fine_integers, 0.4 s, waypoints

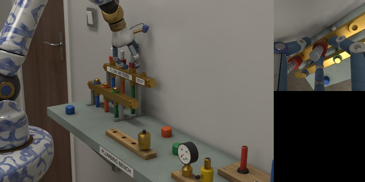R 611 -83 201, 36 -16 -92, -93 -4 -36, 38, tips 0 -27 146, 24 14 146, -24 14 147. Base. Camera -685 -931 541, 81 52 -28, 54 -84 0
61061,-8292,20106,-20938,20662,-5679,3830,0,-2662,14640,2383,1397,14640,-2357,1360,14665,0,0,0

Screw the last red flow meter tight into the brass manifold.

61100,-8256,20016,-20872,20690,-5643,3517,0,-2462,14640,2183,1297,14640,-2057,1260,14665,12,-3,-1
